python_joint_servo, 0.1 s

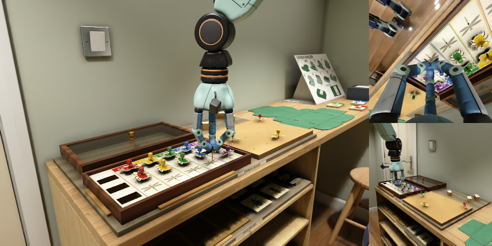R joints -22 10 122 -8 38 13, 356 145 80, 4 -1 -100, 97 26 4, 5, tips 0 -11 146, 9 5 146, -9 5 146. Torso joints 247. Base. Camera -35 561 291, 74 -62 -27, -65 -76 -3
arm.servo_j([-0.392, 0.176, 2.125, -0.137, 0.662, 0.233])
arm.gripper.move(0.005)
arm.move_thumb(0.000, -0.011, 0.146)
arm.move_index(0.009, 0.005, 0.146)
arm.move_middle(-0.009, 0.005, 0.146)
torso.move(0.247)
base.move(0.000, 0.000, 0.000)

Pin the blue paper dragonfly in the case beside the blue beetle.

arm.servo_j([-0.393, 0.183, 2.135, -0.146, 0.638, 0.248])
arm.gripper.move(0.000)
arm.move_thumb(0.000, 0.002, 0.138)
arm.move_index(-0.009, -0.005, 0.134)
arm.move_middle(0.009, -0.005, 0.134)
